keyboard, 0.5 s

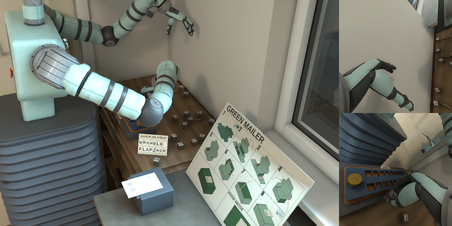R -91 843 1340, 1 100 -1, -84 2 54, 14, tips 13 27 104, 20 54 105, 5 53 105. L 41 598 1529, 11 98 18, -97 7 21, 81, tips 12 10 103, 20 -89 104, 5 -89 105. Base. Camera 933, 0 55 84, 100 0 0

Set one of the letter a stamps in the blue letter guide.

R> a62 f4 w57 e29 x14
